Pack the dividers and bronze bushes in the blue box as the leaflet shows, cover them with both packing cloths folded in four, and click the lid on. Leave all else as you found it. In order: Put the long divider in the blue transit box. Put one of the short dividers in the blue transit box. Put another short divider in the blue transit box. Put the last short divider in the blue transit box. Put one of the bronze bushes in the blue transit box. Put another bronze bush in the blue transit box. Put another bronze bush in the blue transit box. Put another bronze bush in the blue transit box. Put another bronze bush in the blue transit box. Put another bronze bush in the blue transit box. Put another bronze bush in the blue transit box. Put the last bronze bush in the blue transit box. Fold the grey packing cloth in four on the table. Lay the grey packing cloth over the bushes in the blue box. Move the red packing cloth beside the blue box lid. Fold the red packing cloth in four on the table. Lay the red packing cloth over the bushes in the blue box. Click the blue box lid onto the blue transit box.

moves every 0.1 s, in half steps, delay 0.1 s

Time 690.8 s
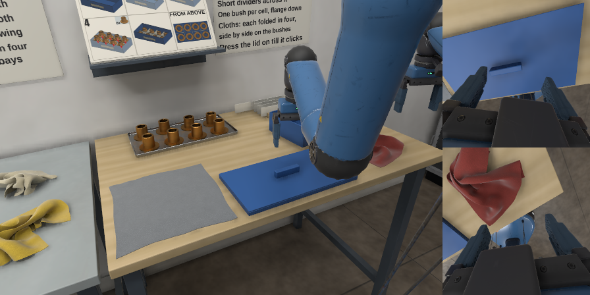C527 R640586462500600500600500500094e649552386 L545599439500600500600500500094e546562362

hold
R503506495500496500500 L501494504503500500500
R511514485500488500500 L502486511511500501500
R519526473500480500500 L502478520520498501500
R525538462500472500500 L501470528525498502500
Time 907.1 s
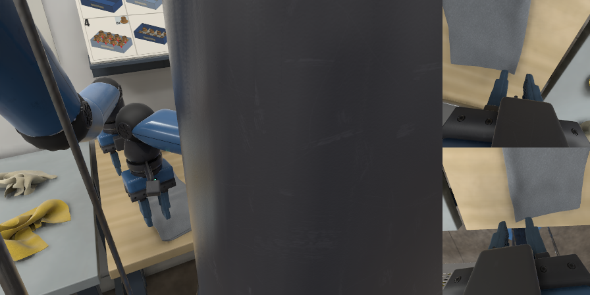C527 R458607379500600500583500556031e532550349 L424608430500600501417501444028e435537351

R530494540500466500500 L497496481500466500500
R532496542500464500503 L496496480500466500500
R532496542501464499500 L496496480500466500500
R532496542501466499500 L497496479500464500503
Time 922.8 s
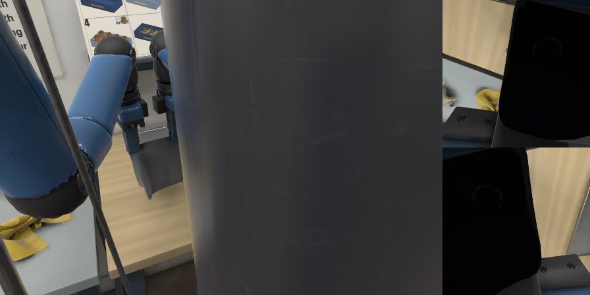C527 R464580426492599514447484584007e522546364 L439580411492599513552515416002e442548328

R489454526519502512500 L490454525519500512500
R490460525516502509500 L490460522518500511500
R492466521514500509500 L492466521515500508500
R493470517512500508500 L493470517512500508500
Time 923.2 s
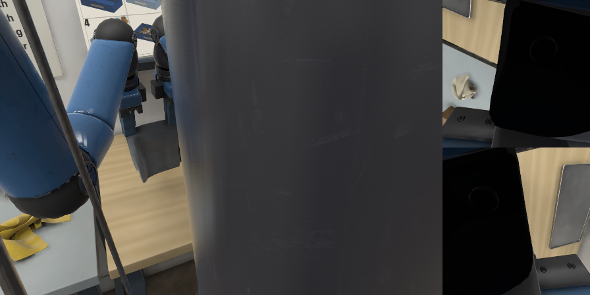C527 R461571432484595526450470581007e522547364 L437571416484595526551531419002e443547328

R495474512511500506500 L495474512509500508500
R497480508508500503500 L495482510507500505500
R497488505505500503500 L497486508505500503500
R496494504 L498492504
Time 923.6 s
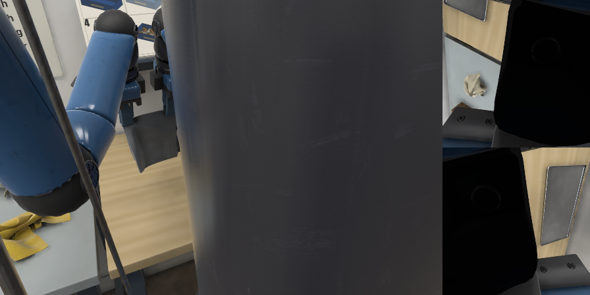C527 R460567434481593532451463579007e522547364 L436567419480593532549537421002e443547329

R499498501
hold
hold
hold
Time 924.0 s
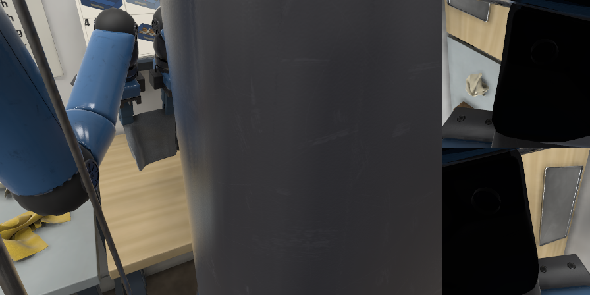C527 R460567434481593532451463579007e522547364 L436567419480593532549537421002e443547329

hold
hold
hold
hold
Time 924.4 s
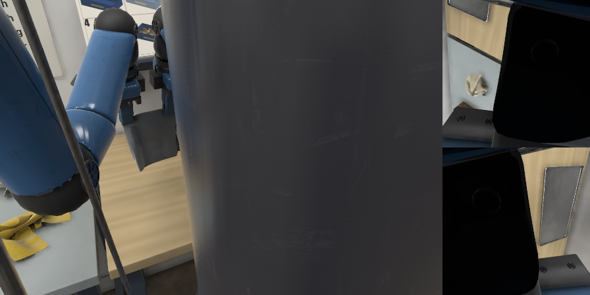C527 R460567434481593532451463579007e522547364 L436567419480593532549537421002e443547329

hold
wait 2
B500497500
B500492500
B501487500
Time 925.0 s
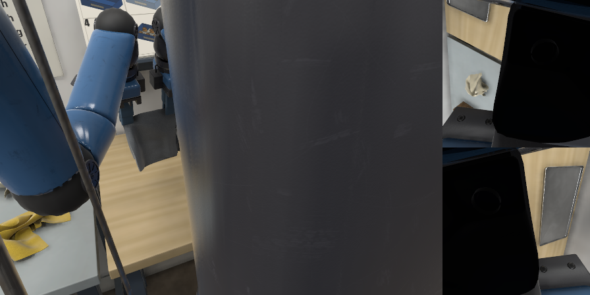C527 R461567434481593532451463579007e524547365 L436567419480593532549537421002e445547329

B501482500
B502477500
B502472500
B502468500
